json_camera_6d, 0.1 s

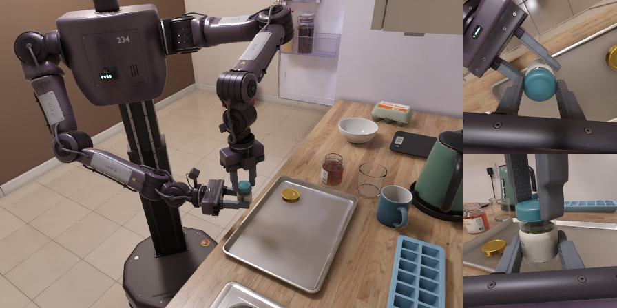R 43 129 910, 98 4 -17, -17 53 -83, 42. L 35 84 882, 7 84 53, 90 -28 33, 42. Camera 684, -7 -84 -53
{"right": {"position": [0.043, 0.129, 0.910], "rotation": [-0.060, -0.844, -0.533, -0.166, 0.535, -0.828], "gripper": 0.042}, "left": {"position": [0.035, 0.084, 0.882], "rotation": [-0.427, -0.460, 0.778, 0.902, -0.280, 0.329], "gripper": 0.042}}

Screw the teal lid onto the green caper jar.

{"right": {"position": [0.044, 0.129, 0.909], "rotation": [-0.065, -0.844, -0.533, -0.165, 0.536, -0.828], "gripper": 0.032}, "left": {"position": [0.035, 0.085, 0.883], "rotation": [-0.424, -0.461, 0.780, 0.903, -0.276, 0.329], "gripper": 0.032}}
